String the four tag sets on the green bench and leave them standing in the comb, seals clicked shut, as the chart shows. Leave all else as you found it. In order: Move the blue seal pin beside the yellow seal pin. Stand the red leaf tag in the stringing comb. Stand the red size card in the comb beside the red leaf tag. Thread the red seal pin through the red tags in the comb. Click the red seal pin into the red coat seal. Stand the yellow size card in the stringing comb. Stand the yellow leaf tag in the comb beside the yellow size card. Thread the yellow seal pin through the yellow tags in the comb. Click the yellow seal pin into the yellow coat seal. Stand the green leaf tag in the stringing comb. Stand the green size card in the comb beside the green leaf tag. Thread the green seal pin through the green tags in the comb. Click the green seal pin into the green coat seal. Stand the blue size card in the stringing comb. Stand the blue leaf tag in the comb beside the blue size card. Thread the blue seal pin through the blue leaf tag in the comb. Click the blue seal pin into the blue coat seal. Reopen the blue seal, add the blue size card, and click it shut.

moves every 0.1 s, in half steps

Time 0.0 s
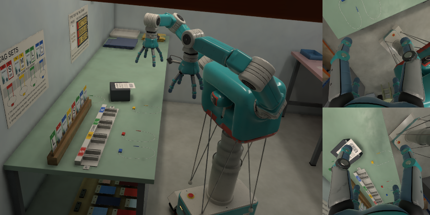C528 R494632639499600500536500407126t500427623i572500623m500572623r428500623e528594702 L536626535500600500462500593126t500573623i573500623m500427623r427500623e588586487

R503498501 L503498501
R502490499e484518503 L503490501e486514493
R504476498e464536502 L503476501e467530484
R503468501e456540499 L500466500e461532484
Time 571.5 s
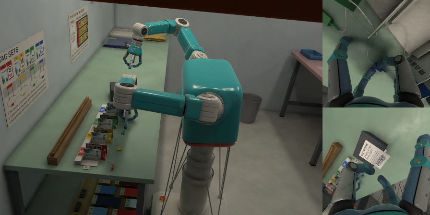C528 R467650658479596484598521495013t500487611i596500608m500514611r404500608e536601711 L471696582500600499400500501012t500513611i576500621m500487612r423500621e476628512

Lt500505500r485500491
Li515500490r482500487
Lr487500490
L502488499i506500495
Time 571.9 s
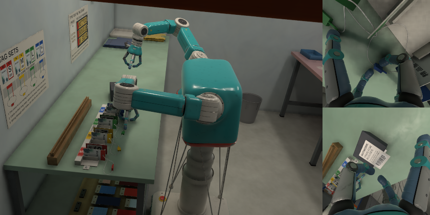C528 R467650658479596484598521495013t500487611i596500608m500514611r404500608e536602711 L471697582500600498400500501021t500517611i593500611m500483612r407500611e476628512

L506472500
L509446501
L511418500i501500499
L508424499r499500499
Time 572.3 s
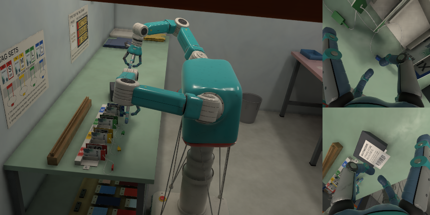C528 R467650658479596484598521495013t500487611i596500608m500514611r404500608e536601711 L472686582499600498400499501022t500518611i596500609m500482612r404500609e476622512

L506462498
hold
hold
hold
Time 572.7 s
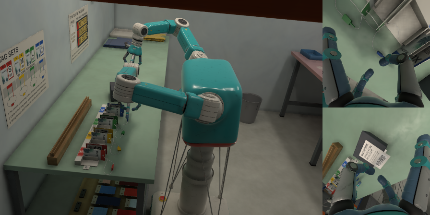C528 R467650658479596484598521495013t500487611i596500608m500514611r404500608e536602711 L473682581499600498400499501022t500518611i596500608m500482612r405500610e476619511

hold
hold
hold
hold
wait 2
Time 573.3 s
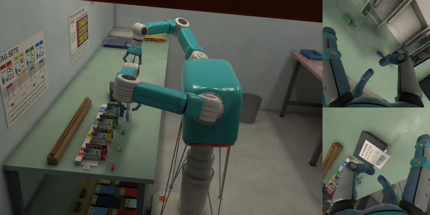C528 R467650658479596484598521495013t500487611i596500608m500514611r404500608e536601711 L473682581499600498400500501022t500518611i596500608m500482612r405500610e476619511

L490512498482502499500t500496500m500504500
L478526494466504497500t500496498i499500501m500507496r500500499
L476530495464504498500t500497500i501500500m500504500r499500499
L478526494468502501500t500496497i499500501m500507495r499500499
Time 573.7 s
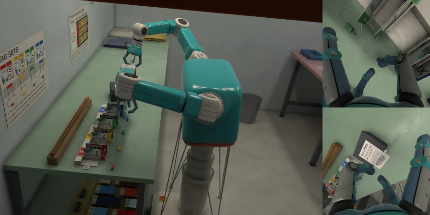C528 R467650659479596484598521495013t500487611i596500608m500514611r404500608e536601711 L469687580501598479400502503013t500514610i596500609m500487610r406500611e478621521

L481514495480502500500t500491494i496500503m500513491r501500501
L480502500t500499499i500500501m500502499r498500498
L480498500t500502503i501500499m500495504r497500497
L481496501
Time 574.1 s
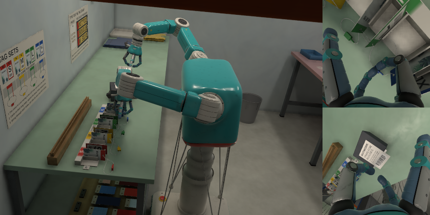C528 R467650658479596484598521495013t500487611i596500608m500514611r404500608e536601711 L464689579501595470400503504005t500511609i595500610m500492607r407500611e479623526

L487496501
Lt500501501
L504498500
L512496502
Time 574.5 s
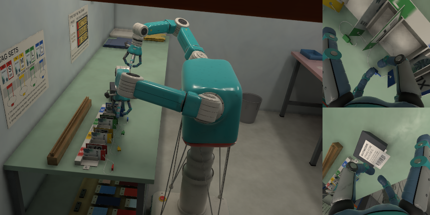C528 R467650658479596484598521495013t500487611i596500608m500514611r404500608e536601711 L463689579501595470400503504012t500513611i596500609m500487611r407500611e479623527

L515486509507500501500
L515472520516502502500
L518460538526504504500
L520456557536504504500
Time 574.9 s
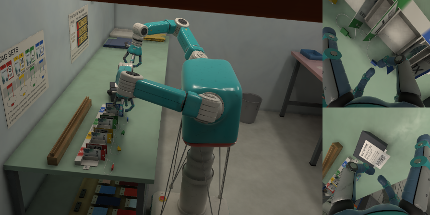C528 R467650658479596484598521495013t500487611i596500608m500514611r404500608e536601711 L466684584499598482400500506013t500513611i596500609m500487611r407500611e478620524

L521474571540506503500
L523498579541506500500
L523518581543506499500
L518526573541506500500
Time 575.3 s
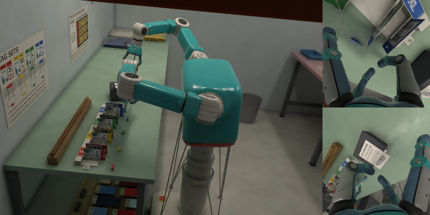C528 R467650658479596484598521495013t500487611i596500608m500514611r404500608e536601711 L470683602498599513401497510013t500513611i596500609m500487611r407500611e478623524

L509524553532504499500
L501518534521504498500
L490510517
L482502503503500501500
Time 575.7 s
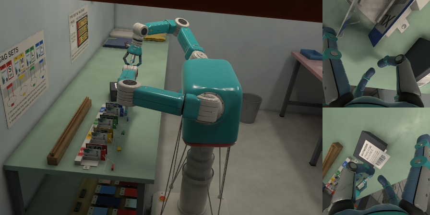C528 R467650658479596484598521495013t500487611i596500608m500514611r404500608e536602711 L471687611500596529401496512013t500513611i596500609m500487611r407500611e478630524

L478498500
L478498500
L485498500
L491496499
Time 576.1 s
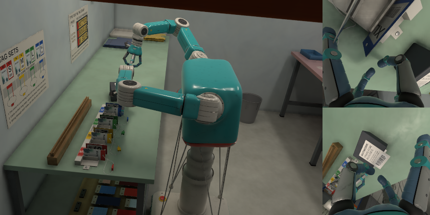C528 R467650658479596484598521495013t500487611i596500608m500514611r404500608e536601711 L466688611499596530401496512013t500513611i596500609m500487611r407500611e478631525

L502496499
L513492499
L516472491495498504500
L513446486488494507500
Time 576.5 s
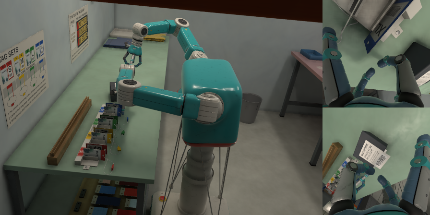C528 R467650658479596484598520495013t500487611i596500608m500514611r404500608e536602711 L467685610498596528401494511013t500513611i596500609m500487611r407500611e478628524

L514426481484492509500
L512414477482492510500
L513410475481492510500
L512416477481492510500
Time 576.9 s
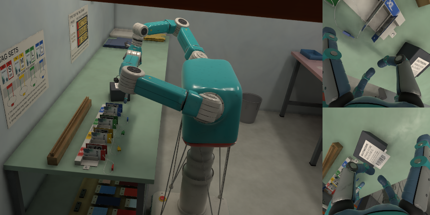C528 R467650658479596484598521495013t500487611i596500608m500514611r404500608e536601711 L469668605489598515401488506013t500513611i596500609m500487611r407500611e480614526

L507448486487496505500
hold
L500496500
hold
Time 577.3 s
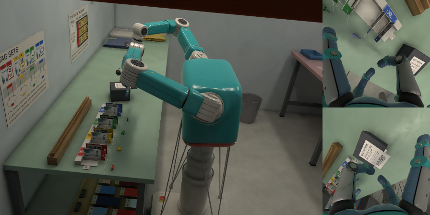C528 R467650658479596484598521495013t500487611i596500608m500514611r404500608e536602711 L470661603487599509401486505013t500513611i596500609m500487611r407500611e482609527

hold
L502498499
hold
L502498499
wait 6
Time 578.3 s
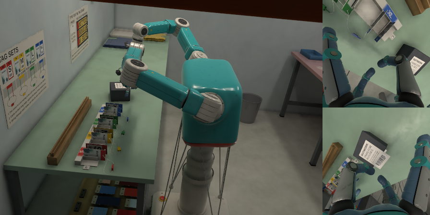C528 R467650658479596484598521495013t500487611i596500608m500514611r404500608e536601711 L470661603487599509401486505013t500513611i596500609m500487611r407500611e482609527

hold
hold
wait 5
L509492470501500502500
L518488434
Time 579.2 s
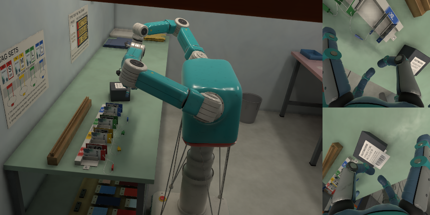C528 R467650659479596484598521495013t500487611i596500608m500514611r404500608e536602711 L471660599486599510401485505013t500513611i596500609m500487611r407500611e481608524

L525482405503500501500
L529480388503500503500
L530480381503500503500e505480378
L532480380503500501500
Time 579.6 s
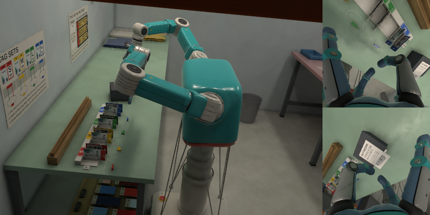C528 R467650658479596484598521495013t500487611i596500608m500514611r404500608e536601711 L477657575484598513402483504013t500513611i596500609m500487611r407500611e480605500

L532480380503502501500
L531480378
L531478378501500502500
L532478380503500501500
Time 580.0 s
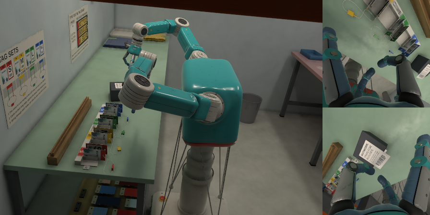C528 R467650658479596484598520495013t500487611i596500608m500514611r404500608e536601711 L484653548482597515402482504013t500513611i596500609m500487611r407500611e488603472

L532480380503500501500
L529480379501500502500e604500380
L530480381501502502500e626500386
L530480385503502501500e643504401
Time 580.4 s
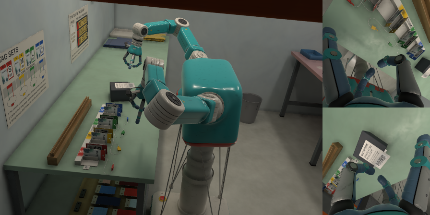C528 R467650658479596484598520495013t500487611i596500608m500514611r404500608e536601711 L490649525481597517402480504013t500513611i596500609m500487611r407500611e511604445

L526482407503500501500
L518486434501500502500
L509492466
hold
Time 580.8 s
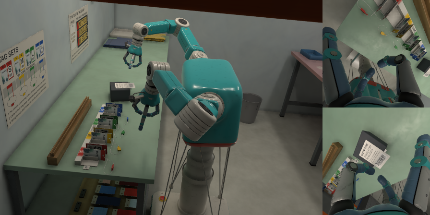C528 R467650658479596484598521495013t500487611i596500608m500514611r404500608e536601711 L494647510480596519402479505013t500513611i596500609m500487611r407500611e533605434

hold
hold
L492512527499496498500t500504500m500496500
L481528558496494495500t500506500m500494500
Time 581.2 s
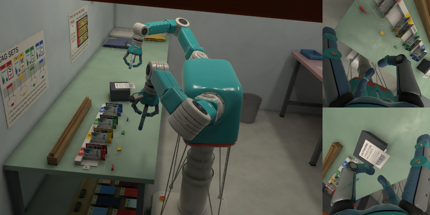C528 R467650658479596484598521495013t500487611i596500608m500514611r404500608e536601711 L493648512480596518402480504014t500514611i596500609m500486611r407500611e529605435

L470540584494494492500m500495500
L468546600494492492500
L469550606494492492500e368514610
L467552607492492492500
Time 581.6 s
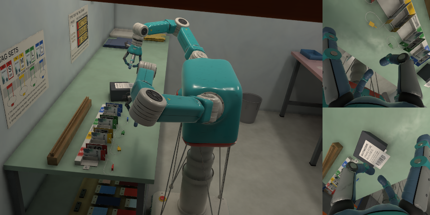C528 R467650658479596484598521495013t500487611i596500608m500514611r404500608e536601711 L486658532487598512401487499024t500519611i596500609m500482611r407500611e499608454

L467552607492490492500
L467552607494490492500
L468550609494492492500
L468550609494492492500
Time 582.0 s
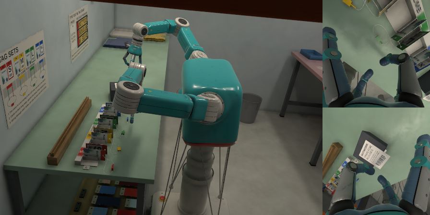C528 R467650658479596484598521495013t500487611i596500608m500514611r404500608e536601711 L478672559494600505400494492024t500519611i596500609m500481611r407500611e481614481

L467552607494492492500
L469550602494492492500
L475540584497492493500
L482526560498494496500
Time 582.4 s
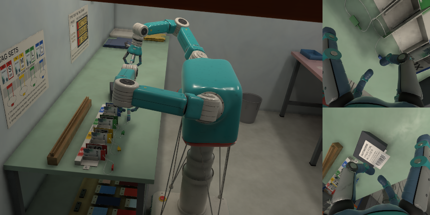C528 R467650659479596484598521495013t500487611i596500608m500514611r404500608e536601711 L471683579500600500401500486024t500519611i596500609m500481611r407500611e476622506

L491512530
hold
L500496500
hold
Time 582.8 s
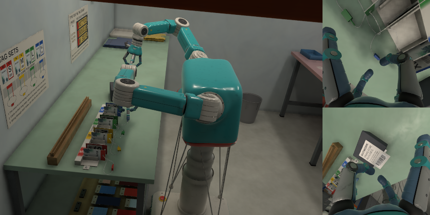C528 R467650658479596484598521495013t500487611i596500608m500514611r404500608e536601711 L470684582500600500401500485024t500519611i596500609m500481611r407500611e476623510

L502498499
L502508499
L502520499
L502532499
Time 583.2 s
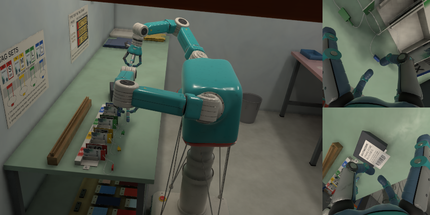C528 R467650658479596484598521495013t500487611i596500608m500514611r404500608e536601711 L470687582500600500401500485024t500519611i596500609m500481611r407500611e476624510

L504538498500498500500
L504536498
L504530500
L502522499
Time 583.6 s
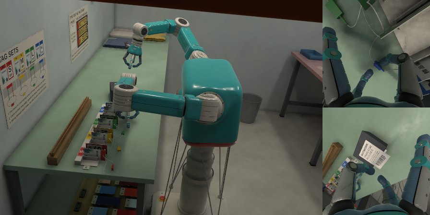C528 R467650658479596484598521495013t500487611i596500608m500514611r404500608e536601711 L471695581500600500401500484024t500519611i596500609m500481611r407500611e475629510

L500516500
L500512500
L502508499
L502504499
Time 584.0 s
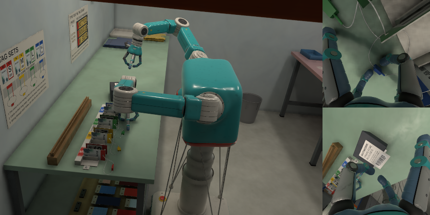C528 R467650658479596484598521495013t500487611i596500608m500514611r404500608e536601711 L471698581500600500401500484024t500519611i596500609m500481611r407500611e475631511

hold
hold
hold
hold
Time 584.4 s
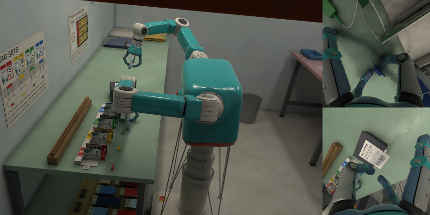C528 R467650658479596484598521495013t500487611i596500608m500514611r404500608e536601711 L471698581500600500401500484024t500519611i596500609m500481611r407500611e475631511

hold
L503498501
hold
hold
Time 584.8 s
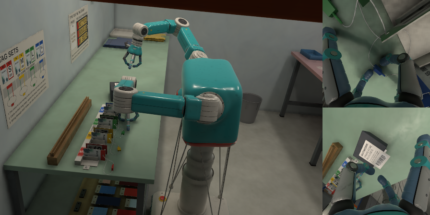C528 R467650658479596484598521495013t500487611i596500608m500514611r404500608e536601711 L471698581500600500401500484024t500519611i596500609m500481611r407500611e475631511

L500498500
hold
L502498499
hold
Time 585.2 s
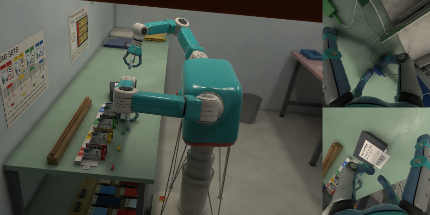C528 R467650658479596484598521495013t500487611i596500608m500514611r404500608e536601711 L471699581500600500401500485024t500519611i596500609m500481611r407500611e475631511

L502500499
hold
hold
hold
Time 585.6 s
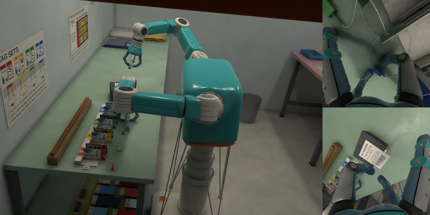C528 R467650658479596484598521495013t500487611i596500608m500514611r404500608e536601711 L471699581500600500401500484024t500519611i596500609m500481611r407500611e475631511

L502492499
L504486498t500496500m500504500
Lt500495500m500505500
L503494501t500495500
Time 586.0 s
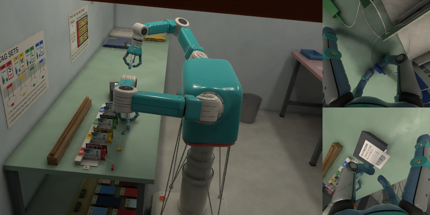C528 R467650658479596484598521495013t500487611i596500608m500514611r404500608e536601711 L471697581500600500401500485017t500515611i596500609m500485611r407500611e475631510

Lt500496500m500505500
Lt500496500m500505500
Lt500496500m500505500
Lt500495500m500505500
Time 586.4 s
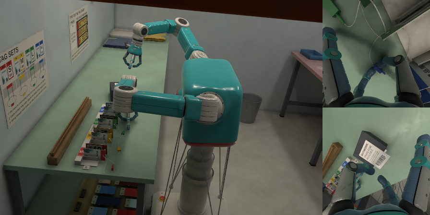C528 R467650658479596484598521495013t500487611i596500608m500514611r404500608e536601711 L471697581500600500401500484007t500510611i596500609m500490611r407500611e475630511

L502498499t500495500m500505500
Lt500495500m500505500
Lt500499498m500503497
Lt500497496i497500502m500507494r499500500
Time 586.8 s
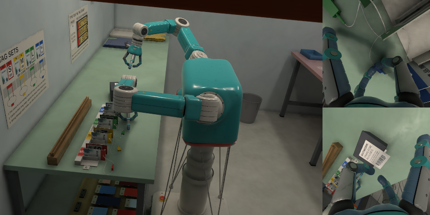C528 R467650658479596484598521495013t500487611i596500608m500514611r404500608e536601711 L471697581500600500401500484004t500508612i596500609m500491612r407500611e475630511

Lt500495494i495500504m500510491r503500502
Li495500504m500509493r505500504
Lt500494496i495500504r505500504
L500496500i495500504r505500504
